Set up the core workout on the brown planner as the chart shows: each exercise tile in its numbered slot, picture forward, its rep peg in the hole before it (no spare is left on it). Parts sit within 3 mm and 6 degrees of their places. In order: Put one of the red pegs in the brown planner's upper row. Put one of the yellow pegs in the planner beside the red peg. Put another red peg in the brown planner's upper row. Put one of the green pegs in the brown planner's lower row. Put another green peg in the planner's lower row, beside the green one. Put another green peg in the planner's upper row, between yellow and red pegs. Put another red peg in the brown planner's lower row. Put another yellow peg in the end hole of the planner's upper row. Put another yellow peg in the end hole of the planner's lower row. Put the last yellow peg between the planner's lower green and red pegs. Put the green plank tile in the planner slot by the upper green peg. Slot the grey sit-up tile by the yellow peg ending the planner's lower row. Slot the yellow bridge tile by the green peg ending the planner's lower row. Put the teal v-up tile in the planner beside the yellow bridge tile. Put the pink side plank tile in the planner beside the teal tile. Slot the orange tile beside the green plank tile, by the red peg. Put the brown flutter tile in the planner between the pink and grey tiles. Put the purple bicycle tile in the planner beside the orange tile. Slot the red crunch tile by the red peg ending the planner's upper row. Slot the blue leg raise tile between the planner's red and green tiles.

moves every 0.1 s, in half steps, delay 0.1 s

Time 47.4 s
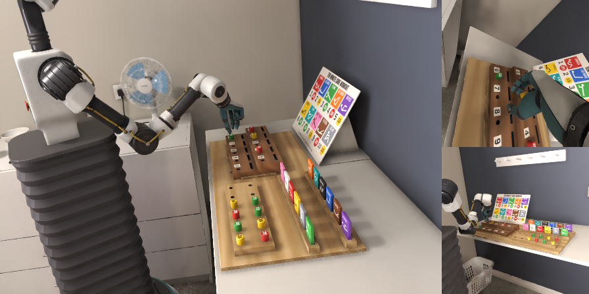C523 R496637611507600497545500589030t515524624i524569625m506569625r490540565l479539558e416621568

R512496383
R512498383l500500501
R512498383501500502500
R512496383
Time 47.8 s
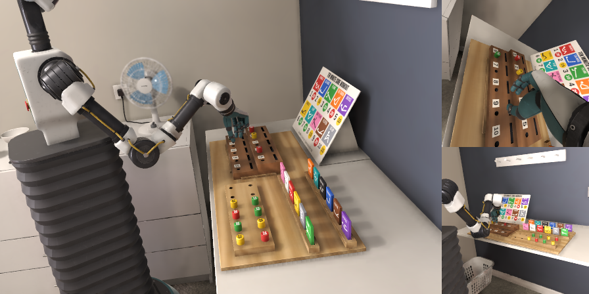C523 R499637587505600497545500590030t515524624i524569625m506569625r490540566l479539559e421623543

R512496383
R512496383501500502500
R512498383
R512496383
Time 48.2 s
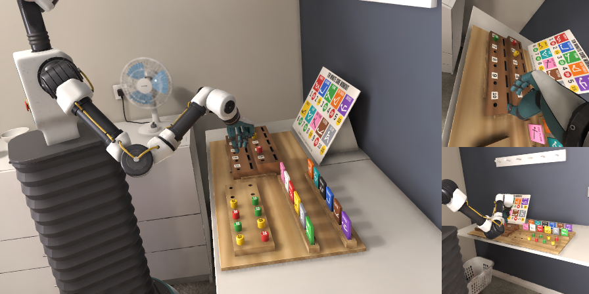C523 R502637563503600498545500590030t515524624i524569625m506569625r490540566l479539560e422616514

R513498381502500501500
R512498383501500502500
R512500383
R512502385501500502500
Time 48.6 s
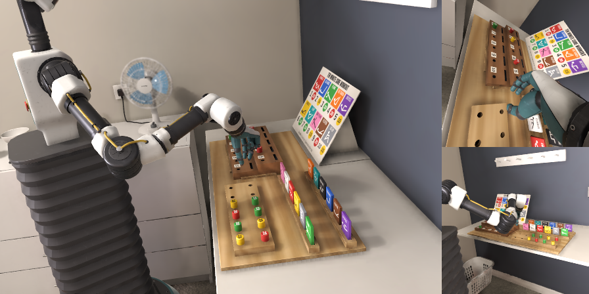C523 R504637539502600499544500590030t515524624i524569625m506569625r490540566l479539560e420601491

R512508385
R514516385
R511526401
R507534429499500502500
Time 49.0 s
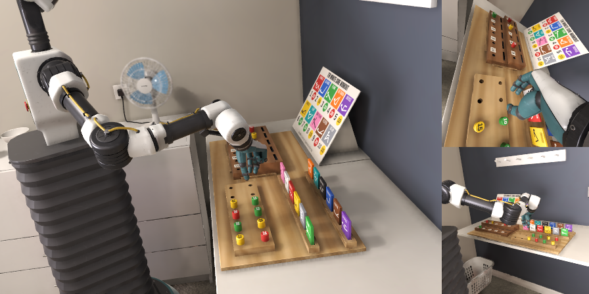C523 R507639515501600500544500590030t515524624i524569625m506569625r490540566l479539560e419588481

R502536463
R499528489
R496516501
R498506501
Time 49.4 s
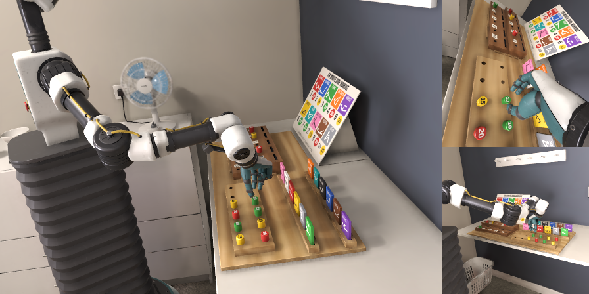C523 R509647505500600500544500590030t515524624i524569625m506569625r490540566l479539560e421590483

R498502501
hold
hold
hold
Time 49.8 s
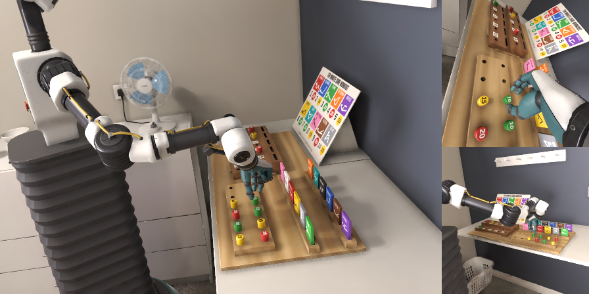C523 R509648505500600500544500590030t515524624i524569625m506569625r490540566l479539560e421591484

hold
hold
R497496503
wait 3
R495512503
R493524502t500504500i500496500m500495500
R493528502
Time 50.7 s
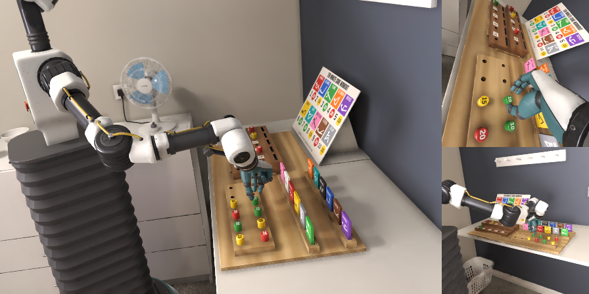C523 R508649505500600500544500590030t515524624i524569625m506569625r490540566l479539560e421591484

R496520501500500500500t500504500i500496500m500495500
R498512501t500504500i500496500m500495500
Rt500504500i500496500m500495500
Ri500496500m500495500
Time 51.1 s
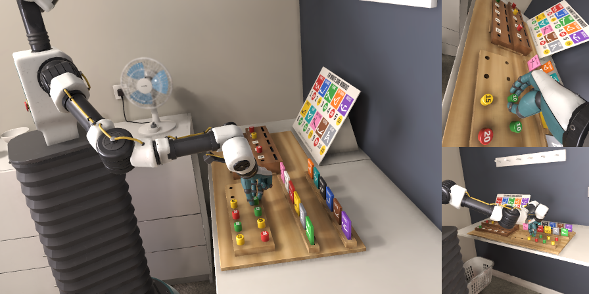C523 R508654505500600500544500590019t516530624i524564625m506562625r490540566l479539560e421594486

Rt499499500i500496500m501500500
Ri500496500m500501500
R498492501i499495500
R498474501i499495500
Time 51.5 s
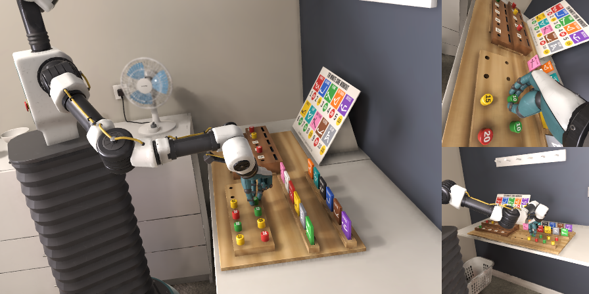C523 R508654505500600500544500590017t515529624i524559625m506562626r490540566l479539560e421594486

R498450501t501505499i499499499m500497499
R496424505t501507499m500496499r500500498l501501498
R493414517r500500497
R490432551t500506499i500498500m500497499l501500497
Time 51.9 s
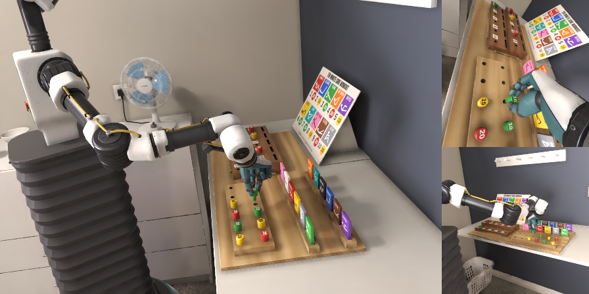C523 R508644506500600500544500590015t515530624i523559625m506561626r490540565l479539559e420589482

R486462587t500507498i500497499m500496498r500500497l500500498
R484484614501500498500i499496499r500500497l500500498
R484492622t500508498i499496499m500494498l500500498
R483496620r499500497l500500498
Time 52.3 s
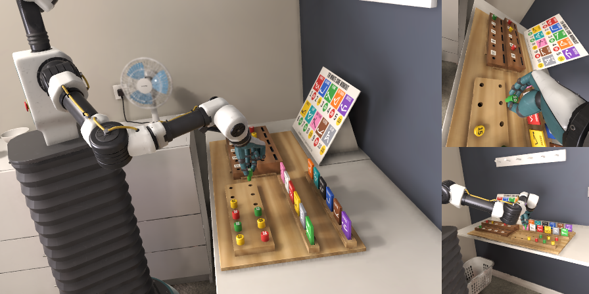C523 R506637523501600500544500590014t515531624i524558625m506561625r491540561l479540556e419588481

R483496620
R483496620r500501497l500501498
R482498622499500498500
R483498620
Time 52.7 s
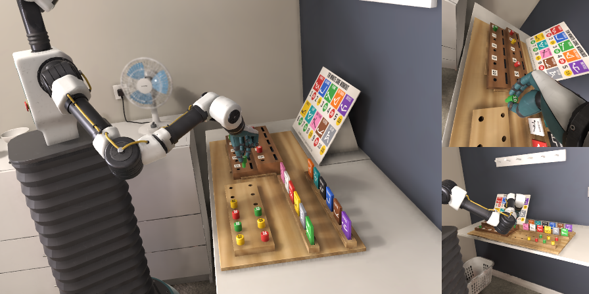C523 R503637547501600500544500590014t515530624i523558625m507561626r490541558l478540553e421604494

R482496622r499501499l500501498
R483496620
R481496619
R481498617499500498500
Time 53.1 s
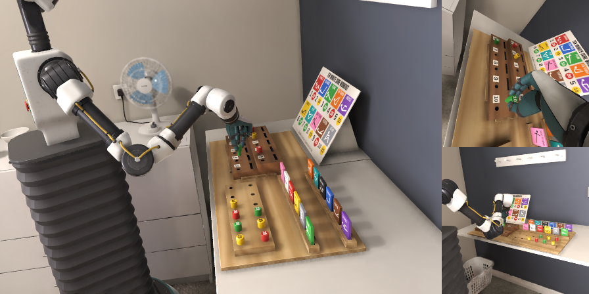C523 R500637572502600499545500590014t515530624i523557625m507561626r490542557l478541551e422618520

R482498622
R481500619
R481502617r500501499
R481508617499500498500
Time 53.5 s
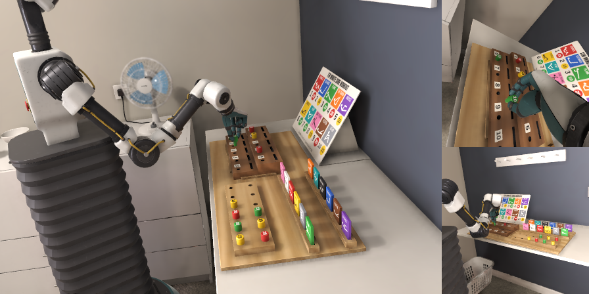C523 R497637596502600499544500590014t515530624i523557625m507561626r490542557l478541551e420623548

R483512614
R485520589t500510498
R489528559t499509498
R494528527i500497499
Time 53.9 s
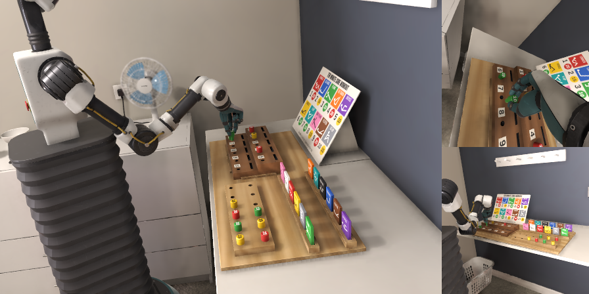C523 R494641616503600498545500590014t515531624i523558625m507561626r490542556l478541551e415621570

R495520509
R496512501t500508498
R498504501
hold
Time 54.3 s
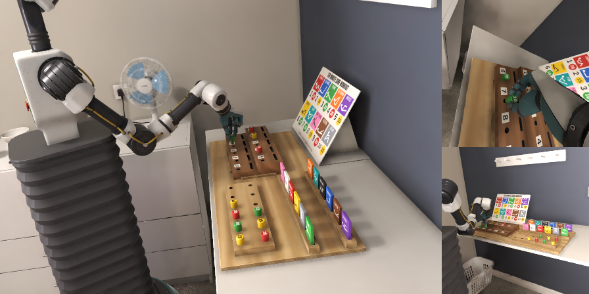C523 R494645618503600498545500590014t514531625i524557625m507561626r490542556l478541551e413621572

R498496501
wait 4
R498496499
hold
R498496499
hold
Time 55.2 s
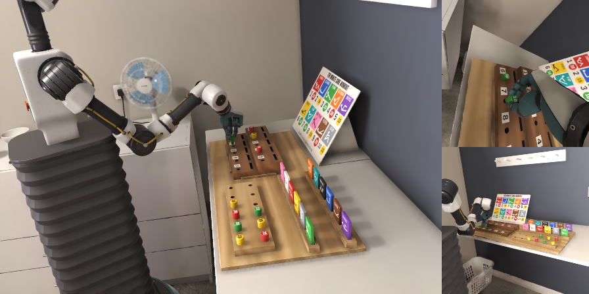C523 R494646618503600498545500590014t514531625i524557625m507561626r490542556l478541551e413621572

hold
R497500503495500495500
R496502505492500492500
R494506507493498494500t501509497i499498499
R497508503
